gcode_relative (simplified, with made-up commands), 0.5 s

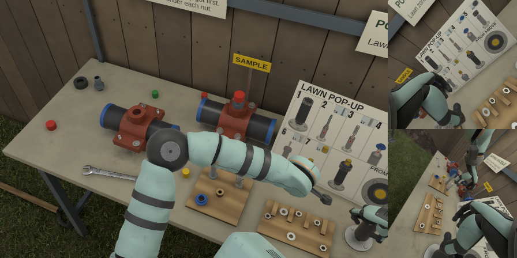R 481 -208 187, 0 0 -100, 50 87 1, 17, tips 14 19 91, 14 60 92, 5 36 62. L 547 -27 182, 0 0 -100, -100 0 0, 17, tips 14 -18 91, 14 -60 91, 5 -37 62. Base. Camera -13 29 1018, 58 25 -77, 39 -92 -1

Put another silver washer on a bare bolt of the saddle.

T1 G91 G1 X-0.3 Y-0.1 Z0.1 A0.0 B0.0 C0.0 S21.9
T1 M100 (thumb) -0.1 -2.3 -1.0
T1 M100 (index) 0.3 3.0 -0.9
T2 G91 G1 X0.4 Y0.2 Z-43.4 A0.0 B0.0 C0.0 S21.3
T2 M100 (thumb) -0.1 2.3 0.1
T2 M100 (index) -1.0 -2.9 -0.1
